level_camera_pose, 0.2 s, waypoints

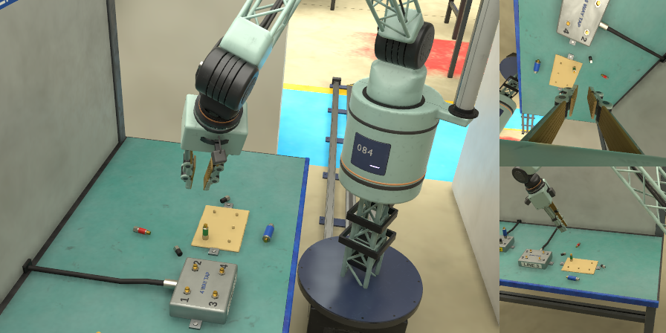R -80 681 1034, -18 89 42, -98 -14 -12, 28. Base. Camera 1771, 3 53 85, 100 -5 0
R480670509482589542402486488028 B500500500

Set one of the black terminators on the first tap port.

R476678507475583549404487473028
